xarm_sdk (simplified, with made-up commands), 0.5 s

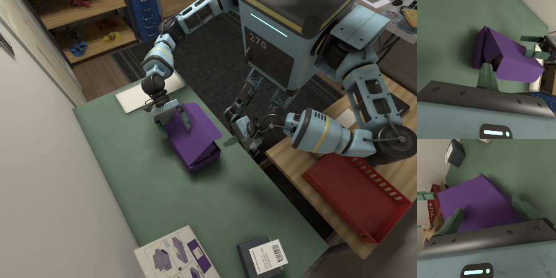R 582 -21 133, 11 79 -61, 70 -49 -51, 108. L 480 175 182, 48 -40 -78, -14 -91 38, 0. Base. Camera 789 378 857, -35 -34 -87, -75 66 4
right.set_servo_cartesian([582.1, -20.9, 133.4, -139.8, -37.1, 27.8])
right.set_gripper_position(834)
left.set_servo_cartesian([479.7, 174.8, 182.4, 154.2, -29.4, 4.8])
left.set_gripper_position(0)
base.move(0.0, 0.0, 0.0)

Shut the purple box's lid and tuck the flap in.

right.set_servo_cartesian([585.1, -21.4, 126.0, -138.4, -35.1, 25.2])
left.set_servo_cartesian([460.3, 98.0, 189.7, 151.4, -26.3, 6.0])
left.set_gripper_position(1)
base.move(0.0, -0.1, 0.0)
